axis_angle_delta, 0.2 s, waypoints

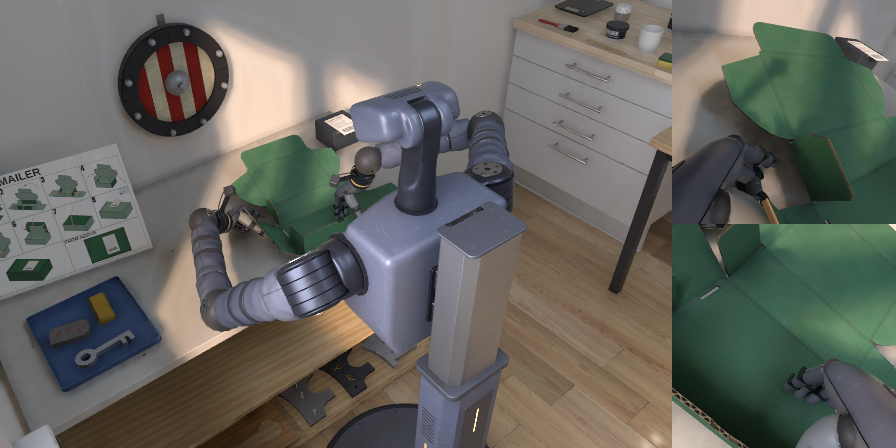R 484 -164 33, -27 5 -96, 96 3 -27, 95, tips 16 -7 123, 21 103 125, 4 104 125, -12 103 122, -28 102 103. L 625 37 25, -35 -72 -60, -93 32 15, 72, tips 14 13 123, 15 -106 124, 6 -44 74, -10 -40 66, -21 -39 60. Base. Camera -621 634 1143, 64 -43 -64, -58 -81 -3

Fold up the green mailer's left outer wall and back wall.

right position: -0.4 -0.1 -1.5; rotation: 0.12 0.99 -0.01 3.7; gripper: 9.6; thumb: 0.0 0.2 0.1; index: 0.0 0.0 0.0; middle: 0.0 1.0 0.0; ring: 0.0 0.0 0.0; little: 0.0 0.0 0.0
left position: 0.0 -3.6 0.6; rotation: -0.03 0.98 0.19 2.6; gripper: 7.2; thumb: 0.1 0.0 0.0; index: 0.0 0.0 0.0; middle: 0.0 0.0 0.0; ring: 0.0 0.0 0.0; little: 0.1 0.0 0.0
base: 0.0 0.0 0.0
